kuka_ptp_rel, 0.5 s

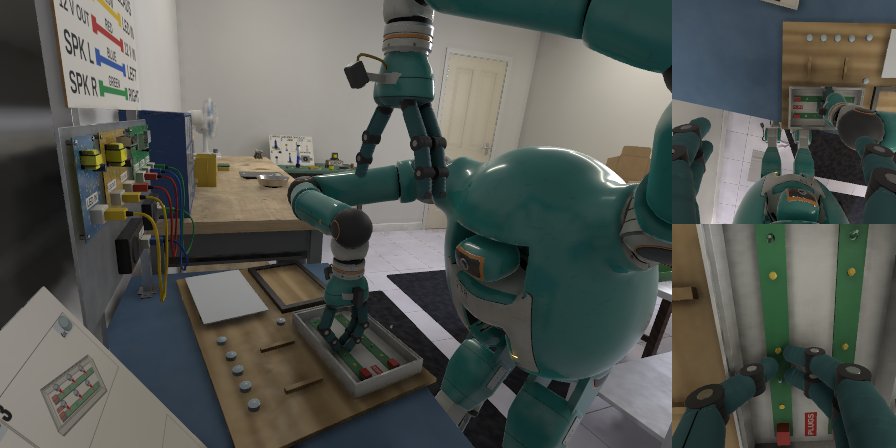R joints 92 52 -67 120 79 -93 -95, 407 -92 31, -1 -1 -100, -100 -3 1, 5, tips 0 -14 146, 12 8 146, -12 7 147. L joints 145 51 -75 88 -57 106 -15, 437 44 381, 0 0 -100, 0 -100 0, 126, tips 0 75 145, 12 -74 147, -12 -74 147. Torso joints 389. Base. Camera 732 414 445, -48 -83 -28, -87 48 7

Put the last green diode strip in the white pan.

R: PTP_REL {A1 -0.09, A2 -0.01, A3 -0.07, A4 -0.02, A5 -0.13, A6 0.07, A7 -0.03}
R: GRIP(19.1)
R: SET_thumb({thumb_x 0.0, thumb_y -12.7, thumb_z 1.9})
R: SET_index({index_x 0.0, index_y 15.1, index_z 1.8})
R: SET_middle({middle_x 0.0, middle_y 16.9, middle_z 1.6})
